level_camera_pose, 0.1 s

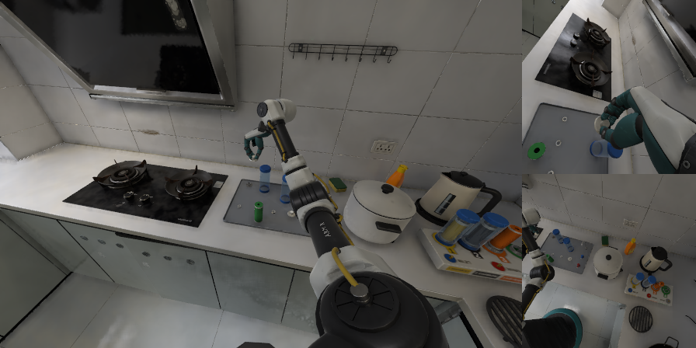R -19 378 660, 0 100 0, -85 0 52, 8, tips 15 34 124, 23 57 125, 6 56 125, -10 43 56, -22 42 51. Base. Head -45 34. Camera 1465, 2 58 81, 100 -3 0
R495594415500600500415500552008t500500500i500500500m500500500r500500500l500500500 B500500500 E500500

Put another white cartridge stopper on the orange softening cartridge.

R496594415500600500415500552000t501509497i499494498m500495498 B499480457
